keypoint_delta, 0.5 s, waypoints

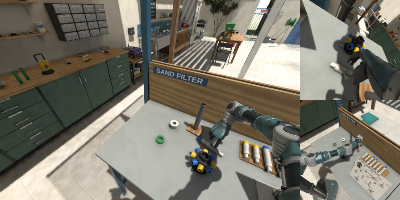R 383 618 392, 0 100 0, -79 -1 -61, 38, tips 15 21 124, 24 73 126, 6 73 125, -10 41 66, -21 39 60. Base. Camera 685, 0 61 79, 100 0 0

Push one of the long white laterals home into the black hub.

R501509500503500503497500496t500500500i500499500m500500500r500500500l500500500 B500499500
